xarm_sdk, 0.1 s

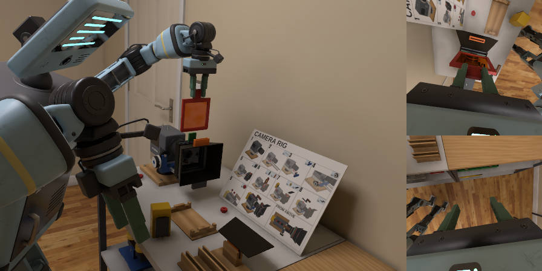R 387 -328 1170, 34 0 -94, 62 -75 22, 70. L 442 391 1267, -2 2 -100, -82 -57 0, 32. Base. Camera 510 -798 1474, -3 96 -29, 100 5 6
right.set_servo_cartesian([386.6, -328.4, 1169.8, 166.6, -14.6, 42.7])
right.set_gripper_position(538)
left.set_servo_cartesian([441.7, 391.2, 1267.3, 179.9, 1.7, -55.1])
left.set_gripper_position(244)
base.move(0.0, 0.0, 0.0)

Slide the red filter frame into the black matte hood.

right.set_servo_cartesian([386.5, -328.4, 1169.9, 166.6, -14.6, 42.7])
left.set_servo_cartesian([440.8, 391.7, 1250.3, 179.9, 1.7, -55.1])
left.set_gripper_position(0)
